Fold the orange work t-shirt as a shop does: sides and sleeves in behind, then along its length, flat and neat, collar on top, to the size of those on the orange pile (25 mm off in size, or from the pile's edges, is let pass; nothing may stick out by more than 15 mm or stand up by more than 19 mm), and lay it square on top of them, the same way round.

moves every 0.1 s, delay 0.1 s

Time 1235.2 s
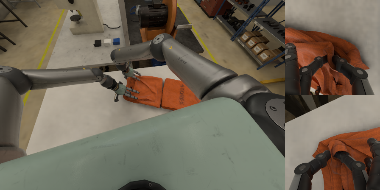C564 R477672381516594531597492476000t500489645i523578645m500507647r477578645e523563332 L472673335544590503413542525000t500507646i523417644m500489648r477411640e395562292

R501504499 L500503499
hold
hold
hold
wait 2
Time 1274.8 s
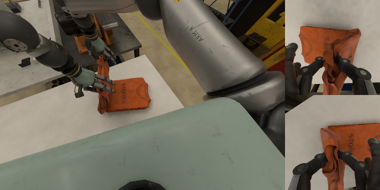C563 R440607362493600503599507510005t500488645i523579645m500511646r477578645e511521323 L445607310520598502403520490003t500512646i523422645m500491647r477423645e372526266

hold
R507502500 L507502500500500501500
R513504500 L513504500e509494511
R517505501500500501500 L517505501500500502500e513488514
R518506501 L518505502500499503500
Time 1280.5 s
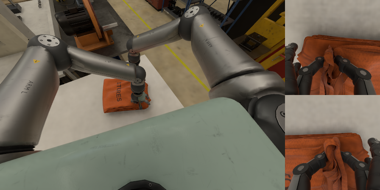C563 R487661368496600503599504511006t500488644i523579645m500511646r477578645e547547341 L493662315497600500401497489003t500513646i523422645m500491647r477423645e435549308

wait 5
R502500498500500499500t500512494i500502499m500480490r500503499 L500500499t500486493i500497498m500522488r500497499
R503499499t500496499i500512493m500498497r500513493 L501499499500500499500t500502497i500488493m500502496r500488494
R504499499500500498500t500480500i500518489m500518500r500517490 L502499498500500498500t500519499i500482489m500480499r500482490
R503499499t500476501i500514491m500523501r500520487 L503499499t500524500i500483489m500473500r500485491
R502498499500500498500t500475500i500513490m500525500r500514489 L502498499500500499500t500525500i500488491m500472500r500487491
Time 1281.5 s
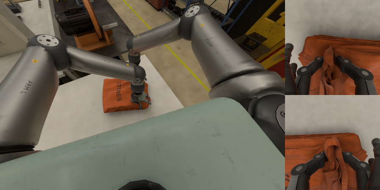C564 R488661368498600503599502511023t500479644i523592638m500519646r477591638e547546340 L494661315498600500401498489020t500520645i523409638m500483646r477409638e434549308

R502497499i500509493m500514500 L502498499500500498500t500521499i500491493m500485500r500491492
R502497499501500499500t500494500m500505500 L502498499t500515499m500495500r500493494e499497500
R503498499501500498500m500499500r500504496 L502498499501500499500t500510499m500501500
R503498498t500505500m500494500r500503497 L503498499501500498500t500496500m500506500r500499499
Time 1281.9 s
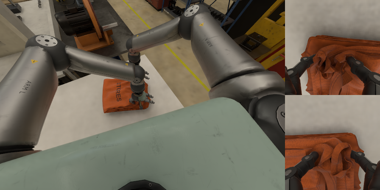C564 R489661368499600504599500511059t500461645i523602630m500537646r477599633e546546340 L495661315500600500401500489061t500541644i523398630m500463646r477399631e434549307

R502498498500500499500t500511499i500497503m500485498r500501499 L502498499t500485499i500505504m500515497r500505504
R502498499500500498500t500516497i500493506m500477495r500497502 L502498500t500478497i500506505m500523494r500506505
R502498499t500512498i500492506m500485497r500495504 L502498500500500499500t500480497i500506505m500522494r500506505
R502498499500500499500t500508499i500493506m500493499r500495504 L502498499500500498500t500487498i500506505m500511498r500506505
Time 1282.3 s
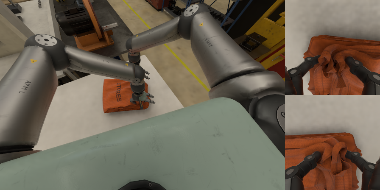C564 R491661368502600504599498512037t500469644i523600631m500524645r477596635e546545340 L496661316502600500401502489039t500533644i523401632m500477644r477401632e434549307

R503497500500500499500t500505500i500494505m500500501r500497502 L502498499500500498500t500493500i500506505m500502501r500506505
R503497499501500498500t500502501i500493504m500502502 L503498499501500498500t500497501i500507505m500497503r500507505
R502498499i500498501r500502498 L503498499t500499502i500507504m500496503r500506504
R502498499500500499500t500500501i500503498m500502501 L503498499500500499500i500503502r500501501
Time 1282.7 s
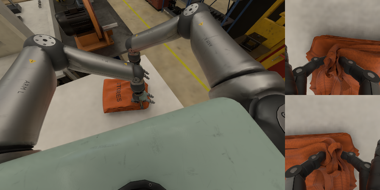C564 R492660368504600504599495512024t500477643i523589640m500519645r477590639e545545340 L497660316505600501401505489018t500521643i523409638m500485643r477409639e433549307

Ri500508494m500501501r500502498 L503499499i500501501m500497501r500499499
R501499499i500509493m500501501r500502499 Li500499499m500498501r500497498
Ri500507494m500501501r500503498 Li500497498r500495496
Ri500507494r500504497 Lt500500501i500495496m500499501r500496497
